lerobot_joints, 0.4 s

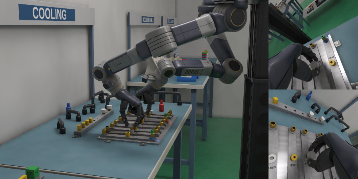R joints 76 -40 -95 88 -74 -75 67, 397 -6 55, 0 0 -100, 73 -68 0, 20, tips 13 28 124, 24 62 125, 5 63 125, -10 43 56, -22 42 51. L joints 24 73 -107 53 104 -98 -150, 446 199 56, 1 0 -100, 100 0 1, 20, tips 17 -30 124, 25 -63 125, 7 -66 125, -10 -43 56, -22 -41 51. Torso joints 670. Base. Camera 379 1584 440, 4 -98 -18, -100 -4 0
{"right_j1.pos": 76.2, "right_j2.pos": -40.3, "right_j3.pos": -95.2, "right_j4.pos": 87.5, "right_j5.pos": -73.7, "right_j6.pos": -74.7, "right_j7.pos": 66.6, "right_grip.pos": 21, "right_thumb_x.pos": 12.7, "right_thumb_y.pos": 27.6, "right_thumb_z.pos": 124.2, "right_index_x.pos": 24.2, "right_index_y.pos": 61.8, "right_index_z.pos": 125.3, "right_middle_x.pos": 5.4, "right_middle_y.pos": 63.1, "right_middle_z.pos": 125.3, "right_ring_x.pos": -10.3, "right_ring_y.pos": 43.2, "right_ring_z.pos": 56.0, "right_little_x.pos": -22.0, "right_little_y.pos": 41.6, "right_little_z.pos": 50.6, "left_j1.pos": 24.2, "left_j2.pos": 72.6, "left_j3.pos": -107.4, "left_j4.pos": 53.2, "left_j5.pos": 104.3, "left_j6.pos": -97.6, "left_j7.pos": -150.3, "left_grip.pos": 21, "left_thumb_x.pos": 16.8, "left_thumb_y.pos": -29.8, "left_thumb_z.pos": 124.2, "left_index_x.pos": 24.9, "left_index_y.pos": -63.2, "left_index_z.pos": 125.2, "left_middle_x.pos": 6.8, "left_middle_y.pos": -65.8, "left_middle_z.pos": 125.4, "left_ring_x.pos": -10.0, "left_ring_y.pos": -43.1, "left_ring_z.pos": 55.9, "left_little_x.pos": -21.7, "left_little_y.pos": -41.4, "left_little_z.pos": 51.2, "t1.pos": 669.8, "forward.pos": 0.0, "left.pos": 0.0, "turn_left.pos": 0.0}

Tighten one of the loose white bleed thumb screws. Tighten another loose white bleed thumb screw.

{"right_j1.pos": 62.3, "right_j2.pos": -26.1, "right_j3.pos": -87.4, "right_j4.pos": 100.1, "right_j5.pos": -44.5, "right_j6.pos": -65.7, "right_j7.pos": 31.5, "right_grip.pos": 32, "right_thumb_x.pos": 13.7, "right_thumb_y.pos": 22.4, "right_thumb_z.pos": 124.2, "right_index_x.pos": 24.2, "right_index_y.pos": 69.6, "right_index_z.pos": 125.3, "right_middle_x.pos": 5.4, "right_middle_y.pos": 70.2, "right_middle_z.pos": 125.4, "right_ring_x.pos": -10.3, "right_ring_y.pos": 42.2, "right_ring_z.pos": 58.0, "right_little_x.pos": -21.4, "right_little_y.pos": 41.2, "right_little_z.pos": 51.2, "left_j1.pos": 35.4, "left_j2.pos": 69.7, "left_j3.pos": -102.9, "left_j4.pos": 57.3, "left_j5.pos": 110.3, "left_j6.pos": -88.6, "left_j7.pos": -125.4, "left_grip.pos": 31, "left_thumb_x.pos": 15.9, "left_thumb_y.pos": -24.8, "left_thumb_z.pos": 124.3, "left_index_x.pos": 24.2, "left_index_y.pos": -69.4, "left_index_z.pos": 125.5, "left_middle_x.pos": 7.0, "left_middle_y.pos": -69.8, "left_middle_z.pos": 125.5, "left_ring_x.pos": -10.0, "left_ring_y.pos": -42.1, "left_ring_z.pos": 57.9, "left_little_x.pos": -21.7, "left_little_y.pos": -40.4, "left_little_z.pos": 53.2, "t1.pos": 670.6, "forward.pos": 0.2, "left.pos": 0.0, "turn_left.pos": 0.0}
